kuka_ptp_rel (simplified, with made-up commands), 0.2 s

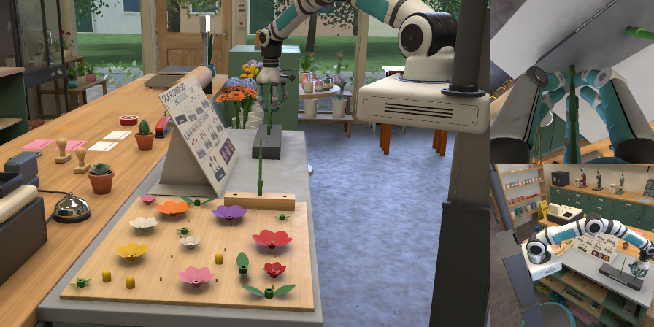R joints 29 62 59 0 61 -54, 667 -335 118, -2 1 -100, 91 42 -1, 22, tips 0 -19 147, 18 -6 147, 11 15 147, -11 16 147, -18 -6 147. Torso joints 822. Base. Camera -220 1408 484, 47 -83 -29, -87 -50 1

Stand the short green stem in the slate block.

PTP_REL {A1 0.01, A2 -1.91, A3 0.34, A4 0.00, A5 1.56, A6 -0.01}
GRIP(22.4)
